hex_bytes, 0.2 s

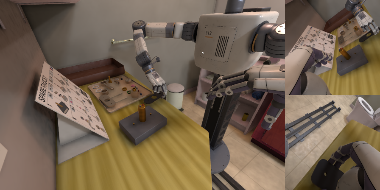R 73 420 662, 0 100 0, 66 0 -75, 49, tips 15 14 124, 24 78 125, 6 78 125, -10 42 56, -22 41 51. L 210 197 237, -22 95 22, 68 31 -67, 96, tips 15 12 123, 21 -106 124, 4 -106 125, -13 -107 122, -28 -104 102. Base. Camera 1314, -3 54 84, 100 6 0

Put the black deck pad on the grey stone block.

7FA7FF7D880080180EA5C800800800800800800800800800800800800800800800800800800800800800000800800800800800800800800800800800800800800800800800800
